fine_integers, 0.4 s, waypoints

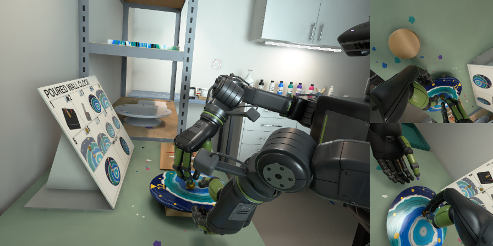R 499 48 912, 0 -2 -100, 85 52 -1, 9, tips 15 35 125, 24 58 125, 6 59 125, -10 40 66, -21 39 60. L 496 168 925, 24 -94 -25, -10 -28 95, 35, tips 15 -23 124, 21 -72 125, 4 -74 126, -12 -76 122, -27 -80 110. Base. Camera 590 604 1181, -11 -97 -24, -99 9 9
49878,4811,91245,15336,27366,-277,869,1508,3484,12453,2382,5802,12546,588,5906,12488,-1001,4009,6608,-2142,3915,6007,49556,16836,92548,18328,796,2977,3522,1512,-2290,12404,2083,-7243,12514,410,-7381,12553,-1209,-7590,12172,-2732,-7986,10956,0,0,0

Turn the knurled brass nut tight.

49920,4915,91147,4646,31122,-114,880,1486,3504,12457,2444,5799,12541,587,5894,12483,-1024,4013,6605,-2117,3919,6019,49548,16872,92594,18337,786,2994,3498,1493,-2277,12407,2086,-7227,12511,410,-7371,12587,-1206,-7595,12169,-2726,-8003,10954,-3,-2,0
